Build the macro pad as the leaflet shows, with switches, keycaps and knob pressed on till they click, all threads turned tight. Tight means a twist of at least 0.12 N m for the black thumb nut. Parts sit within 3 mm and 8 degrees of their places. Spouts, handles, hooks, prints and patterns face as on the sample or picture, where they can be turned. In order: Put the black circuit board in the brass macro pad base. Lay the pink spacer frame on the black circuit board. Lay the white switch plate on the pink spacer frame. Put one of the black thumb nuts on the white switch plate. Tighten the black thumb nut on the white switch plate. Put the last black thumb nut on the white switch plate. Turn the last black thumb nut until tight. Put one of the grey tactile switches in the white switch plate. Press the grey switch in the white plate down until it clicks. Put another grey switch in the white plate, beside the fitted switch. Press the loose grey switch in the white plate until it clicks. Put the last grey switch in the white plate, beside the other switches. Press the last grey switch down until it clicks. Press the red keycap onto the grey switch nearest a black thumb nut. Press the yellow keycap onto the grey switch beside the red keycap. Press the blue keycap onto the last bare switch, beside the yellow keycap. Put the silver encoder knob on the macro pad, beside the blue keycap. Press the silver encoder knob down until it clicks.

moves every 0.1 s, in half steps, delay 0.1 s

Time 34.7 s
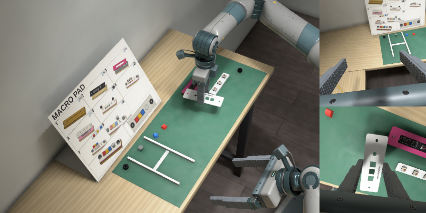C550 R526839547500600499544501590048e579783612 L529776418428558538551507586128e582780320

R511506560502624501500
R511508560500624500500
R511510560500624500500
R511512560500622500500
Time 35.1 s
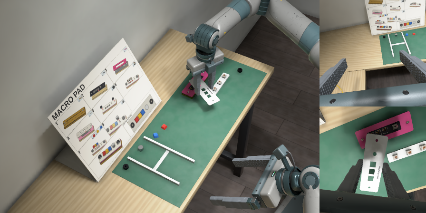C550 R527840556500600500591500541048e586783617 L529776418428558538551507586128e582781320

R509514556501616498500e536502519
R509514549501604498500e533498516
R508512540500588500500
R506508531502566501500
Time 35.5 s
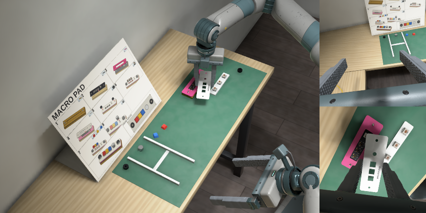C550 R528843566501600500597499477048e593784620 L529776418428558538551507586128e582780320

R504506521502544501500
R504502511500524500500
hold
R503498500500504500500
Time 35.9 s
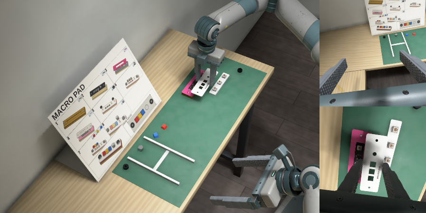C550 R529844570500600500586500448048e596784622 L529776418428558538551507586128e582780320

hold
hold
hold
R495498503
R487498510
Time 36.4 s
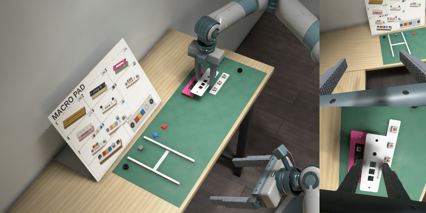C550 R529844570500600500585500447048e596784622 L529776418428558538551507586128e582780320

R471498520
R460500527
R460500527500502500500
R470500522
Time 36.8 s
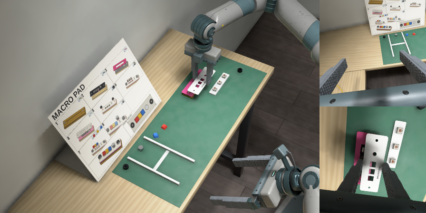C550 R525844573501600500585499447048e595784621 L529776418428558538551507586128e582780320

R483502512
R492506507
R497510500
R500514500
